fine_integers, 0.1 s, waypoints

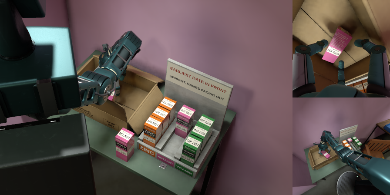R 523 -234 862, 0 0 -100, -40 -92 0, 80, tips 0 -48 153, 42 24 152, -42 24 152. Camera -524 -100 2002, 63 -17 -76, -22 -98 3
52261,-23414,86227,30750,-6419,-43,7976,0,-4787,15268,4166,2406,15249,-4205,2428,15244

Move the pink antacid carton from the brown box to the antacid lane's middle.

52318,-23437,85723,30777,-6565,68,8028,0,-4786,15175,4238,2416,15249,-4228,2452,15223
